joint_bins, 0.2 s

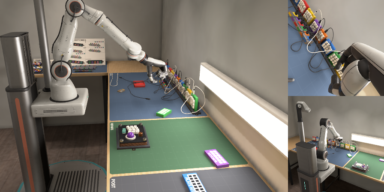R joints -9 11 122 -51 -6 35, 665 122 149, 27 -10 -96, 87 45 20, 8, tips 25 45 155, 25 88 157, 9 62 105, -14 57 94, -30 55 85. Torso joints 498. Base. Camera 362 -1499 659, 11 93 -35, 99 -12 1

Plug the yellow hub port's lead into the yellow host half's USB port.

123 127 127 137 143 133 16 128 128 128 128 128 128 128 128 128 128 128 128 128 128 128 128 128 128 128
